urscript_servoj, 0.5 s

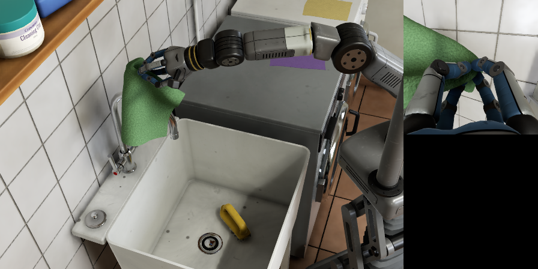R joints -68 44 49 -29 23 79, 319 629 1352, 51 77 -38, 76 -19 63, 3, tips 0 -8 121, 10 0 124, 0 8 123, -9 0 122. Torso joints 373. Camera -676 839 2127, 67 -23 -71, -39 -92 -7
servoj([-1.1892, 0.7610, 0.8533, -0.5096, 0.4002, 1.3832])
rq_move(249)
set_thumb([0.000, -0.008, 0.121])
set_index([0.010, 0.000, 0.124])
set_middle([0.000, 0.008, 0.123])
set_ring([-0.009, 0.000, 0.122])
set_torso([0.373])

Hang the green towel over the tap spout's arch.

servoj([-1.0546, 0.9266, 0.6178, -0.1490, 0.3250, 0.9473])
rq_move(255)
set_thumb([0.000, 0.020, 0.096])
set_index([-0.033, 0.000, 0.077])
set_middle([0.000, -0.033, 0.077])
set_ring([0.031, 0.000, 0.080])
